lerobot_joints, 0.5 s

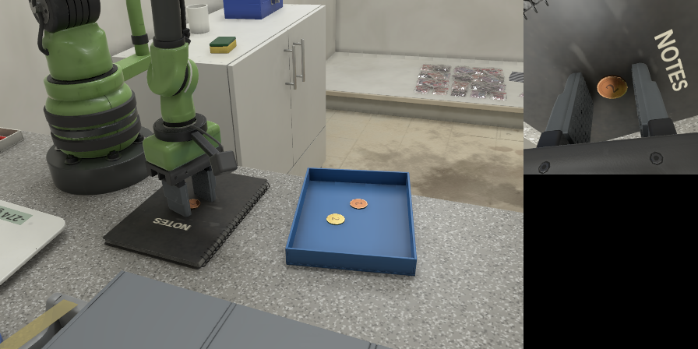R joints 17 54 131 4 -6 0, 218 -68 26, 0 0 -100, -30 -95 0, 36. Camera 573 -547 387, -39 78 -49, 91 41 -7
{"j1.pos": 17.1, "j2.pos": 54.4, "j3.pos": 131.1, "j4.pos": 3.5, "j5.pos": -6.1, "j6.pos": -0.2, "grip.pos": 39}

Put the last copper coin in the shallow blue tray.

{"j1.pos": 17.1, "j2.pos": 54.5, "j3.pos": 131.0, "j4.pos": 3.4, "j5.pos": -6.2, "j6.pos": -0.1, "grip.pos": 19}
